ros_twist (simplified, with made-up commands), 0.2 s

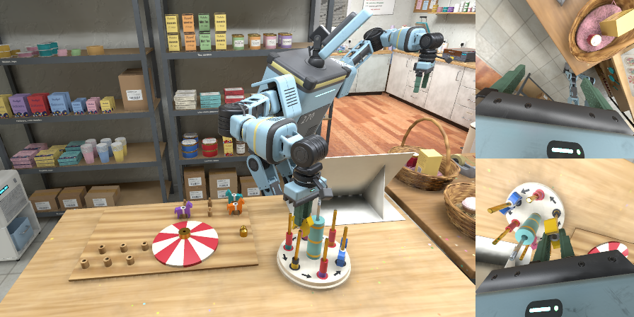R 452 -615 205, -2 -1 -100, -20 -98 1, 18. L 422 418 380, 0 0 -100, 0 -100 0, 110. Base. Camera 808 -1224 727, -63 64 -44, 72 69 -2

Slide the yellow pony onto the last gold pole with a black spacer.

right_twist: {linear: {x: -0.002, y: -0.002, z: -0.025}, angular: {x: 0.00, y: 0.00, z: 0.00}}
right_gripper: {position: 0.000}
left_twist: {linear: {x: 0.000, y: 0.000, z: 0.000}, angular: {x: 0.00, y: 0.00, z: 0.00}}
left_gripper: {position: 0.110}
cmd_vel: {linear: {x: 0.000, y: 0.000}, angular: {z: 0.00}}
